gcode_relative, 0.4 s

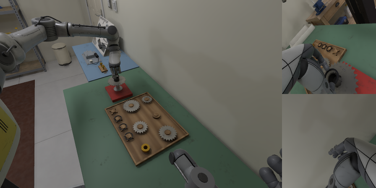R 535 -232 507, 14 99 -3, 94 -14 -31, 104, tips 9 -10 133, 25 112 135, 7 113 135, -11 113 131. L 461 540 133, 6 -5 -100, 16 99 -4, 20, tips 15 -24 122, 17 -73 124, 7 -48 72, -11 -45 64. Base. Camera 428 -276 654, 17 75 -64, 97 -25 -3

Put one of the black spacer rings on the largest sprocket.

T2 G91 G1 X1.6 Y-0.4 Z-2.1 A1.0 B1.5 C0.5 S5.7
